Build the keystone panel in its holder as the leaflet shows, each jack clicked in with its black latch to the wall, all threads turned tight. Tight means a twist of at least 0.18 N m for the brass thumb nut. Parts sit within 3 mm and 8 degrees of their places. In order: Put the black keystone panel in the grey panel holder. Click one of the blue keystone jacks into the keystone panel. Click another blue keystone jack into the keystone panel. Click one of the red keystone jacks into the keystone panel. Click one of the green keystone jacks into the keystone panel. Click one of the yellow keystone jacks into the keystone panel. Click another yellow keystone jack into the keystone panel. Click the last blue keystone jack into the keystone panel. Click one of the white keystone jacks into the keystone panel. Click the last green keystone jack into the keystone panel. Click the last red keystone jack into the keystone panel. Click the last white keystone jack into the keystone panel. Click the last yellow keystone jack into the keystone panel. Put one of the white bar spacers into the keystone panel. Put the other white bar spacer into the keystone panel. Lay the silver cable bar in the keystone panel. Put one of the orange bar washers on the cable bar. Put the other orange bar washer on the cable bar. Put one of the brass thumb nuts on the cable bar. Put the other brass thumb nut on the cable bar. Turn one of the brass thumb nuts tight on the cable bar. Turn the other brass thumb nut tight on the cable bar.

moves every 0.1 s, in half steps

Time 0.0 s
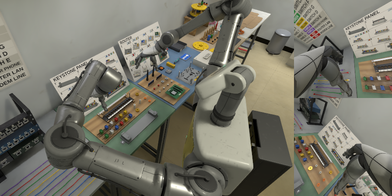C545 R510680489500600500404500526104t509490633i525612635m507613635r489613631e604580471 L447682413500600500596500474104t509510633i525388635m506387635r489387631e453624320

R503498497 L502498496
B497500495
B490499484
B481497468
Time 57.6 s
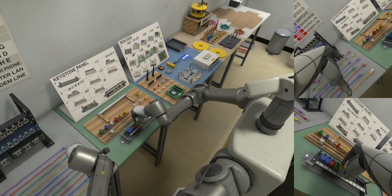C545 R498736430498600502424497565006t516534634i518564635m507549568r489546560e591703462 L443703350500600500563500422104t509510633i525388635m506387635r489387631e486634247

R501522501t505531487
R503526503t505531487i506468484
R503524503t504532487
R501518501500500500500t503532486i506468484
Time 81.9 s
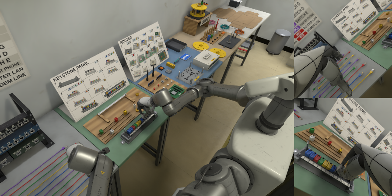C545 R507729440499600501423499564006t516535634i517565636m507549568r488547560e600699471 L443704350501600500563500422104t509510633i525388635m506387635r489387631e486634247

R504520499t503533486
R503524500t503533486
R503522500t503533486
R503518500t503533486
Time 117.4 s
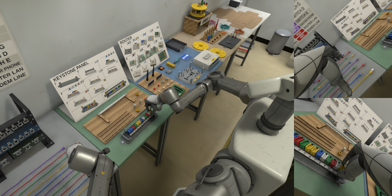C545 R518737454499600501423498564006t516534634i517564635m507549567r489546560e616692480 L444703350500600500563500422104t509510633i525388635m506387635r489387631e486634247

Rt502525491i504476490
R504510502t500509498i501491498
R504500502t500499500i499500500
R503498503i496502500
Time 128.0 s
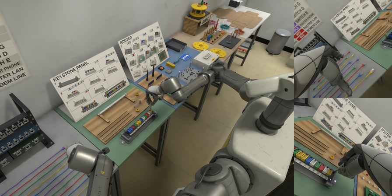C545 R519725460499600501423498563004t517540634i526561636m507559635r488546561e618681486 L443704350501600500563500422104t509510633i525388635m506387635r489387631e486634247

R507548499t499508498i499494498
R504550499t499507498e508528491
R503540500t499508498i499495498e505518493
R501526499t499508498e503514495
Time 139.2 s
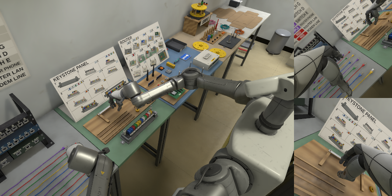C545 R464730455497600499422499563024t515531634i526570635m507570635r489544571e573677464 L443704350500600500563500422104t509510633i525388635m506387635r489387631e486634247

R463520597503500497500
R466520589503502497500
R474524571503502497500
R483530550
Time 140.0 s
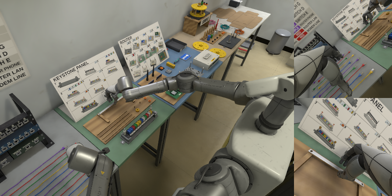C545 R456739474500600500422500563024t515531634i526570635m507570635r489544571e566677457 L443704350501600500563500422104t509510633i525388635m506387635r489387631e486634247

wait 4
R504498499
hold
R504498499
hold
hold
R506508500t501504500i500496500m500498501
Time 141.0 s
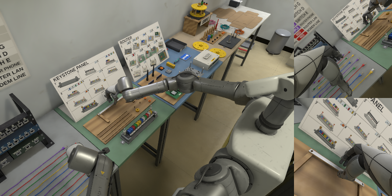C545 R456739474500600501422500563024t515531634i526570635m507570635r489544571e566677457 L443704350501600500563500422104t509510633i525388635m506387635r489387631e486634247

R506518500t501506500i500495500m500496501
R504520502i500495500m500495500
R504514502t501505500i500494500m500494500
R504506502t501505500i500495500m500494500
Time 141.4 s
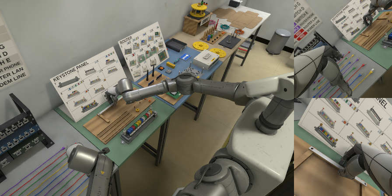C545 R456743475500600500422500563012t516537634i526564636m507565635r489544571e566679455 L443704350501600500563500422104t509510633i525388635m506387635r489387631e486634247

Ri500494500m500495500
R504498499t500502499i500498499m500499499
Rt501510497i499495498m500496498r500500498
Rt502518493i498492496m499493496r500500497
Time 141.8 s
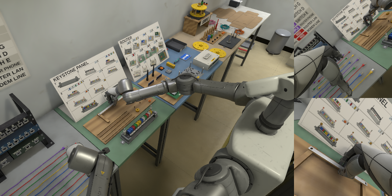C545 R457743474500600500422500563009t516537635i526562636m507563635r489544571e566679455 L443704350501600500563500422104t509510633i525388635m506387635r489387631e486634247

Rt502523491i497490496m499490495r500500497
Rt502521492r500500497
R503494500t502521492i498489496r500500497
R503480500t502520492r500500497
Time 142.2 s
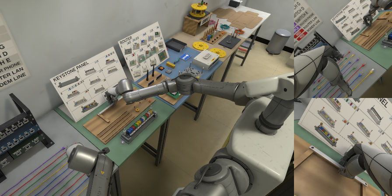C545 R457743474500600500422500563007t517539634i525562635m507562635r489544567e566679455 L443704350501600500563500422104t509510633i525388635m506387635r489387631e486634247

R504460499t502521492r500500497
R504438499t502521492r500501497e498466515
R509424498t502520492r500501497e500458521
R522416483t502520492r500501497e512458532
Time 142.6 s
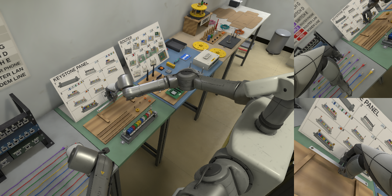C545 R457732474500600501422499563007t517539634i526562635m507562635r489545563e567673460 L443704350501600500563500422104t509510633i525388635m506387635r489387631e486634247

R542422466t502520492
R566450447t501520492r500501498
R582478433t501520493
R590496426t501520493r500501499
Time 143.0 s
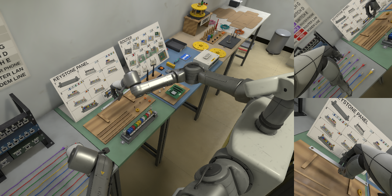C545 R468721464499600501422499563007t517539634i526562635m507562635r489546560e577671470 L443704350501600500563500422104t509510633i525388635m506387635r489387631e486634247

R591500425t501520493e542518527
R591502425t501521492e538516522
R590502426t501521492e533516516
R582502430t501521492e528520510
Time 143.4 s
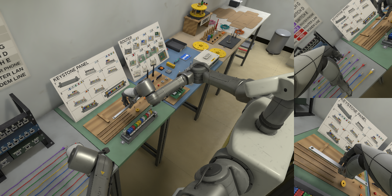C545 R487721449499600501422499563007t517539634i526562635m507562635r489546560e586675475 L443704350501600500563500422104t509510633i525388635m506387635r489387631e486634247

R573502438t501521492e518516505
R558506451t501521492
R545510466t501521492
R527514479t501521492
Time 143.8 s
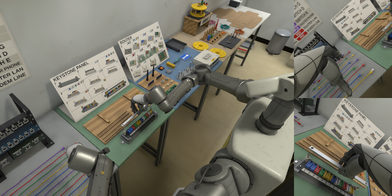C545 R499723438499600501422499563007t517539634i526562635m507562635r489546560e590679476 L443704350501600500563500422104t509510633i525388635m506387635r489387631e486634247

R513516491499502499500t501521492
Rt501521492
R503504500t501521492
Rt501521492
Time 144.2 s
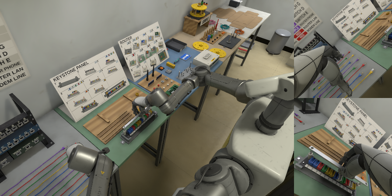C545 R500725437500600500423500564007t517539634i526562635m507562635r489546560e591680476 L443704350501600500563500422104t509510633i525388635m506387635r489387631e486634247

Rt501520492
Rt501520492
R503500500500498503500t501520492
R504502502500498506500t501520493
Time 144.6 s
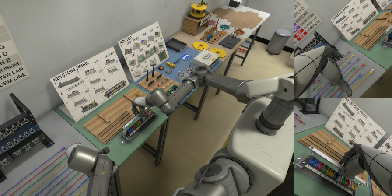C545 R500725437499600500422499563007t517539634i526562635m507562635r489546560e591681476 L443704350501600500563500422104t509510633i525388635m506387635r489387631e486634247

R504504502t501520493
R503504500t500520493
R503506500t500521492
R503508500t500521492
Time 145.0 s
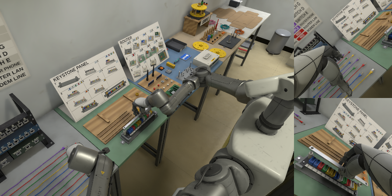C545 R500727437498600500422498563007t517539634i526562635m507562635r489546560e592682476 L443704350501600500563500422104t509510633i525388635m506387635r489387631e486634247

R503506500t500521492
R503504500t500520492
R503502500t500520492
Rt500520492
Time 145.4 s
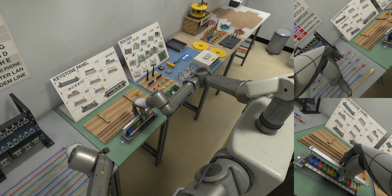C545 R500728437498600500422498563007t517539634i526562635m507562635r489546560e592683476 L443704350501600500563500422104t509510633i525388635m506387635r489387631e486634247

Rt500520492
Rt500520492
R503500500t500520493
R503508500t500520493
R503518500t500520493
R503520500t500520492
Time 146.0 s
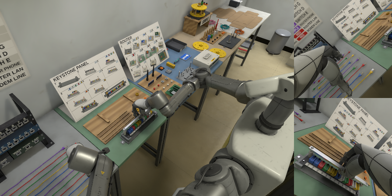C545 R500730437498600500422498563007t517539634i526562635m507562635r489546560e592684475 L443704350501600500563500422104t509510633i525388635m506387635r489387631e486634247

R503516500t500521492
Rt500520492
Rt500520492
Rt500520493
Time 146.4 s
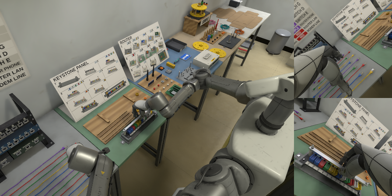C545 R500732437498600500422498563007t517539634i526562635m507562635r489546560e593685475 L443703350500600500563500422104t509510633i525388635m506387635r489387631e486634247

Rt500520493
Rt500515495i498491497m500493497
Rt500505498i499497499m500498499
Rt500499500i500501500m500501500
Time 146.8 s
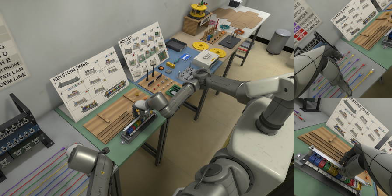C545 R500732437498600500422498563007t517539634i526563636m507563635r489546560e593685475 L443704350501600500563500422104t509510633i525388635m506387635r489387631e486634247

hold
Rt500499500i500501500
Rt500499500m500501500
Rt499496500i500503500m500503500
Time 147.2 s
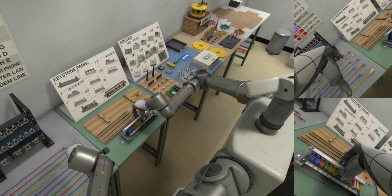C545 R500732437498600500422498563010t517538634i526565636m507564636r489546560e593685475 L443704350501600500563500422104t509510633i525388635m506387635r489387631e486634247

Rt499492500i500506499m500507499r500499503
Rt498488501i500507500m500507500r500499506
Rt498488501i500505500r500499507
Rt498489500r500499506
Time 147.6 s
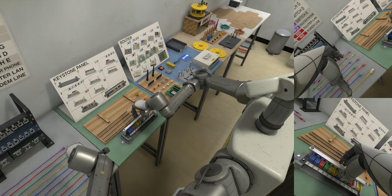C545 R500732437498600500422498563024t515531634i526571636m507572635r489545565e593685475 L443704350501600500563500422104t509510633i525388635m506387635r489387631e486634247

Rt499492501r500499505
R503498500t500499500r500499504
R503486500t501504500e498488504
R504474504t501505500e499480508
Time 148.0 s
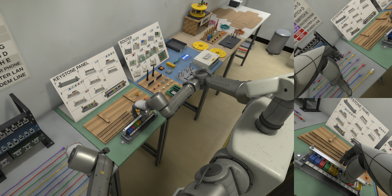C545 R500732437498600500422498563030t514525634i526572635m507572635r489544571e593685475 L443704350501600500563500422104t509510633i525388635m506387635r489387631e486634247

R511460525e512472519
R521454548e531470529
R529470575t500501500e553472536
R537496593e567478537
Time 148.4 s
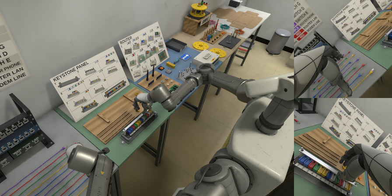C545 R503724446498600500422498563027t515529634i526572635m507572635r489544571e599679480 L443703350501600500563500422104t509510633i525388635m506387635r489387631e486634247

R538516600
R536524599
R537530596500500497500
R537532596e557490516
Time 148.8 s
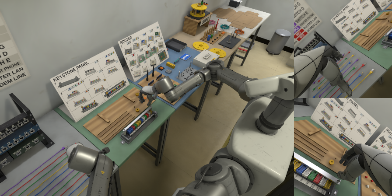C545 R511729467499600500422499563027t515529634i526572635m507572635r489544571e614677486 L443703350500600500563500422104t509510633i525388635m506387635r489387631e486634247

R534530590e552490513
R530528583e543494510
R525534561501502499500
R517538541
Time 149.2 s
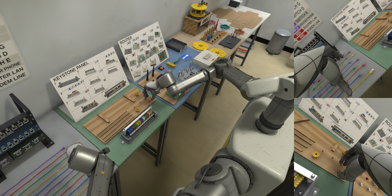C545 R517736484500600500423500563027t515529634i526572635m507572635r489544571e624676488 L443704350500600500563500422104t509510633i525388635m506387635r489387631e486634247

R509532519
R505522506
R501510499
hold
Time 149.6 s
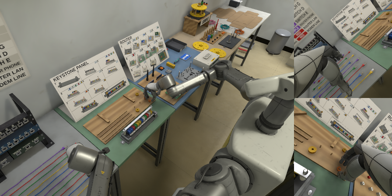C545 R518741486500600500423500563027t515529634i526572635m507572635r489544571e625678488 L443704350501600500563500422104t509510633i525388635m506387635r489387631e486634247

hold
hold
R501510499t500503500i500496500m500496500
R503520497t501505500i500495500m500495500
R503520497i500495500m500495500
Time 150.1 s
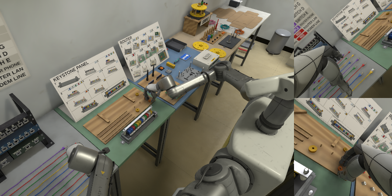C545 R517744486500600500423500564021t515532634i526569636m507569635r489544571e624680487 L443704350500600500563500422104t509510633i525388635m506387635r489387631e486634247

R503510500t501504500i500494500m500495500
Rt501504500i500494500m500495500
Ri500494500m500494500
Rt500499500i500494500m500494500
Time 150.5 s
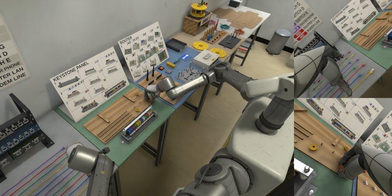C545 R517745486500600501423500564012t516535634i526563636m507563636r489544571e624681487 L443704350500600500563500422104t509510633i525388635m506387635r489387631e486634247

Rt500504499i499498499m500498499
Rt501510497i499497498m500498498r500500498
Rt502516496i498496498m499496497r500500497
Rt501514496i499494498r500500497
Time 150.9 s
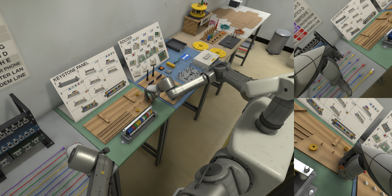C545 R517745486500600501423500564010t516536634i526562636m507563636r489544569e624681487 L443704350501600500563500422104t509510633i525388635m506387635r489387631e486634247

R501496499t501513496i498493497m499494497r500500497
R503482500t501511496i498492497m500494497r500500497
R503464500t500510497r500500497
R503440500t500511497i499493498r500500497
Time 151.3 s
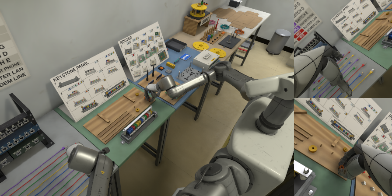C545 R518742486500600501423500564008t516537634i525562635m506562635r489544566e625679488 L443704350501600500563500422104t509510633i525388635m506387635r489387631e486634247

R500424494t500511497m500495498r500501497e496452514
R493412480t500512496r500501497
R481416461t500511496r500501497
R466444431t500511497r500501498
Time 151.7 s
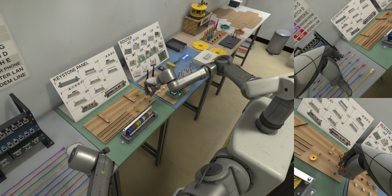C545 R516725482500600501423499564008t516538634i526562636m507562635r489545562e622670490 L443703350500600500563500422104t509510633i525388635m506387635r489387631e486634247

R456476408t500511497
R451496396t500511497r500501499e417518475
R450500395t500511497e411518469
R451498396t500511497e413518465
